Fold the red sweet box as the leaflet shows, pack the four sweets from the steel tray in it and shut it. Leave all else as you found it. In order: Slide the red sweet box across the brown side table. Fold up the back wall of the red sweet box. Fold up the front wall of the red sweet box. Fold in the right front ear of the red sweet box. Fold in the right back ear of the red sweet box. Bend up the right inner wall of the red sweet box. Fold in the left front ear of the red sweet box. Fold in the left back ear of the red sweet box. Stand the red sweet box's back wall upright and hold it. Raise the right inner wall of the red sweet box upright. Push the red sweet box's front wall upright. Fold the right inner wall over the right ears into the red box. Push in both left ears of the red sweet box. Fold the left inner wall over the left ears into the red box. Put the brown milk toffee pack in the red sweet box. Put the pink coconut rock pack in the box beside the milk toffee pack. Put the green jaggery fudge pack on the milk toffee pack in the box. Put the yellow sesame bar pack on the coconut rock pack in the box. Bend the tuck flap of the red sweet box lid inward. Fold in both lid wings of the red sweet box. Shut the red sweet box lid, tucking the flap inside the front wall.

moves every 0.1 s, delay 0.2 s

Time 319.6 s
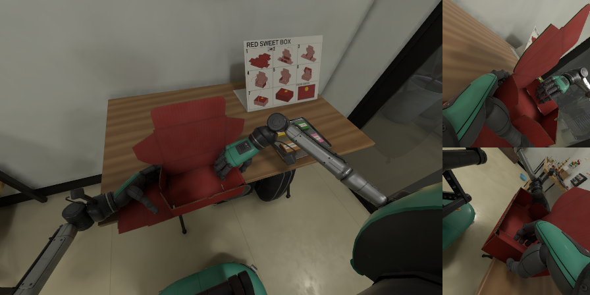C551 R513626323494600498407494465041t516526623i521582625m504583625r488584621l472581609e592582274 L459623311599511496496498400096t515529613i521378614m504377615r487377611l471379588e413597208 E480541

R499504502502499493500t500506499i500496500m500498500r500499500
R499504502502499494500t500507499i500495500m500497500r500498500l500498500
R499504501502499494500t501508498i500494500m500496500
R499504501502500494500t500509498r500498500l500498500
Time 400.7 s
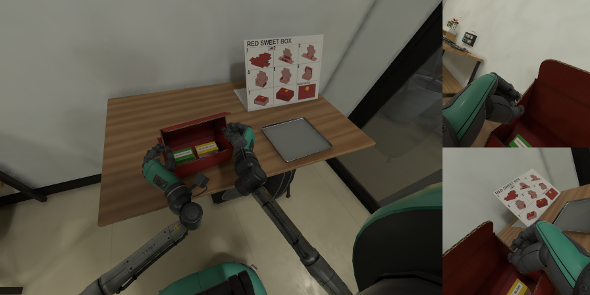C551 R507603353438534571572488568000t518537624i522552625m504548624r488553620l473549609e568602234 L458604332491522597591542499000t516462624i521444626m504451624r487444621l472450610e426599226 E480541

Rt498505498i500495498m500499499
R500504499t501500500i501500500m501500500
R500504499500500500500t500499500i501501500m500501500r500501500l500501500
R501503497t500498500i501502500m500502500r500502500l500502500 L500499500t495487495m500501500
R506502487t499498500i500502500m500502500r500503500l500503500
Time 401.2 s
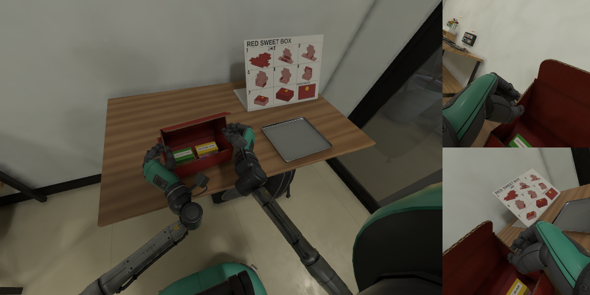C551 R507604352438534571572488568001t518536624i521554625m505550625r488553620l473549609e568602234 L458604332491522597591542499000t516462624i521444625m504450624r487444621l472450610e426599226 E480541

R511500477499500499500t500497500i500503500m500503500r500504500l500504500
R514497477497500497500t499491500i500510500m500510500r500510501l499512500
R514493486495500495500t498486500i500517499m500516499r500510501l500521500e521492496
R513489500491500491500t498482500i500521499m500519500r500513501l500524500e522495517 Li500512496
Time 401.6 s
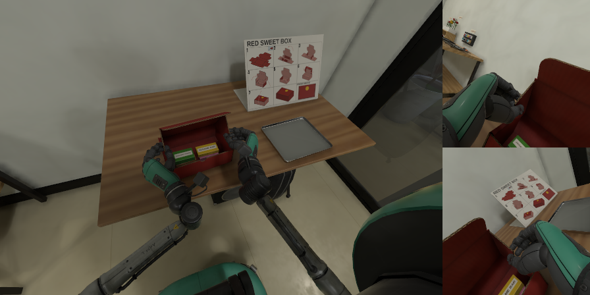C551 R511604345439536571572488568009t517532624i521558625m504554625r488558621l473555609e571599227 L458604332491522597591542499000t516461624i521443626m504450624r487444621l472450610e426599226 E480541

R512486511488500489500t498481501i500519500m500519501r500515501l500520500e519498533
R510484518486498488500t499484500i500514500m500518501r500519500l500518500
R510484520485495490500t500491501i500508501m500514501r499515500
R510483523485492492500t500497500
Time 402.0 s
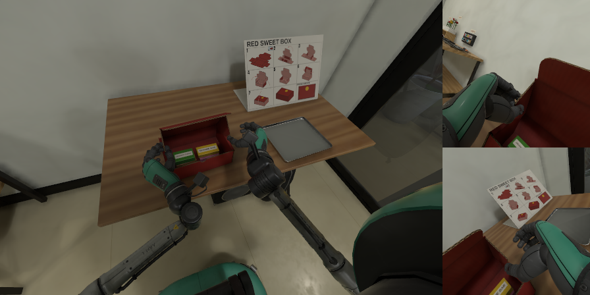C551 R516600348445554564570488571053t515511624i521582625m504577625r488577622l472582610e579598237 L458604332491522597591542499000t516461624i521443626m504450624r487444621l472450610e426599226 E480541

R509483524484490495500
R507483524484488497500t500501500r500501500l500502499
R503483522485487497500
R497483518486486497500
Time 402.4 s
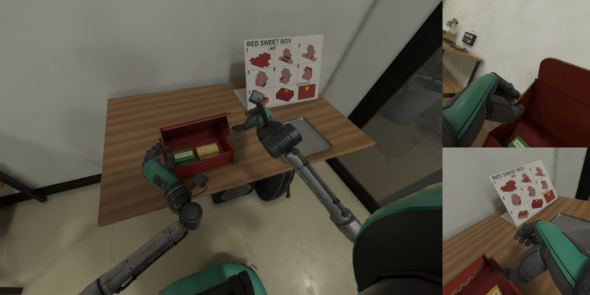C551 R519594356443570543559499581062t515508625i521585626m504585626r487585622l472588609e584594257 L458604332491522597591542499000t516461624i521443626m504450624r487444621l472450610e426599226 E480541

R490482513487486498500l499502499
R486482510487486498500l499502499 Lm500500501
R485482510487485498500
R486482510487485498500l500502499
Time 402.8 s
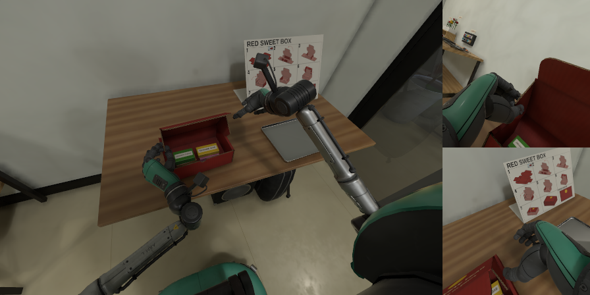C551 R516588362440578517543514589062t515508625i521585626m504585626r487585622l473586610e584588274 L458604332491522597591542499000t516461624i521443626m504450625r487444621l472450610e426599226 E480541

R486482510487485499500l499503499
R485483510487485498500
R485483511488485498500l499504499
R485483510488485498500
